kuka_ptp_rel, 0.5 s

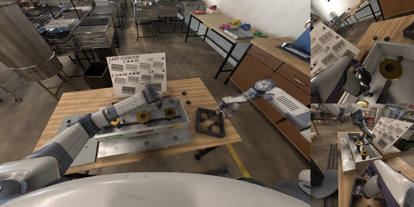R joints 37 66 -42 77 118 -88 -52, 441 -389 1012, -44 23 -87, 46 89 0, 17, tips 15 24 124, 15 70 125, 6 43 74, -10 40 66, -21 39 59. L joints 48 17 -66 96 23 -77 49, 555 -22 963, 0 1 -100, -95 31 1, 42, tips 16 -16 125, 24 -73 126, 7 -73 125, -10 -43 56, -22 -42 51. Torso joints 820. Base. Head 0 52. Camera 125 1 1524, 62 0 -79, 0 -100 0

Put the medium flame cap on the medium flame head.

R: PTP_REL {A1 0.00, A2 0.02, A3 -0.02, A4 0.36, A5 -0.08, A6 0.18, A7 0.30}
R: GRIP(17.1)
L: PTP_REL {A1 -1.13, A2 -8.84, A3 -4.82, A4 -6.36, A5 -5.10, A6 1.60, A7 3.82}
L: GRIP(26.5)
L: SET_middle({middle_x -0.3, middle_y -1.3, middle_z 0.3})
